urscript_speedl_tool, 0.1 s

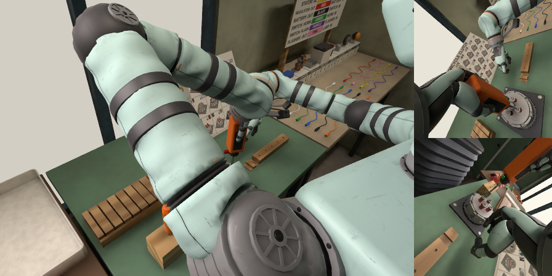R 181 593 700, 0 100 0, -65 0 -76, 15, tips 14 20 91, 14 59 92, 5 36 62. L 108 450 555, 1 100 1, 17 1 -98, 36, tips 10 -14 104, 21 -63 106, 7 -63 105. Base. Camera 709, 4 65 76, 100 -6 0

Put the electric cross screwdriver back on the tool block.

speedl(in_tool([0.000, 0.000, 0.000, 0.00, 0.00, 0.00]), a=5) # right
rq_move(206) # right
set_thumb([0.000, 0.000, 0.000]) # right
set_index([0.000, 0.000, 0.000]) # right
set_middle([0.000, 0.000, 0.000]) # right
speedl(in_tool([0.002, 0.002, -0.011, -0.03, 0.03, -0.41]), a=5) # left
rq_move(187) # left
set_thumb([0.000, 0.000, 0.000]) # left
set_index([0.000, 0.000, 0.000]) # left
set_middle([0.000, 0.000, 0.000]) # left
set_base([0.000, 0.000, 0.00])
